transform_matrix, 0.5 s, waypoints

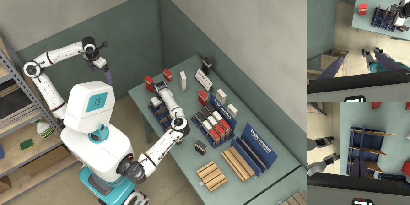R 518 -18 85, 1 0 -100, 92 -38 0, 2. L 347 270 412, 0 0 -100, 0 -100 0, 128. Base. Camera -188 -675 1716, 37 39 -84, 62 -78 -8
right matrix: 0.383 0.924 0.005 0.518 0.924 -0.383 0.001 -0.018 0.003 0.005 -1.000 0.085; gripper: 0.002
left matrix: 1.000 -0.001 0.001 0.347 -0.001 -1.000 0.000 0.270 0.001 0.000 -1.000 0.412; gripper: 0.128
base: 0.000 0.000 0.000

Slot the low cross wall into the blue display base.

right matrix: 0.378 0.926 0.001 0.518 0.926 -0.378 -0.001 -0.018 -0.001 0.001 -1.000 0.063; gripper: 0.000
left matrix: 1.000 -0.001 0.000 0.347 -0.001 -1.000 0.000 0.270 0.000 0.000 -1.000 0.412
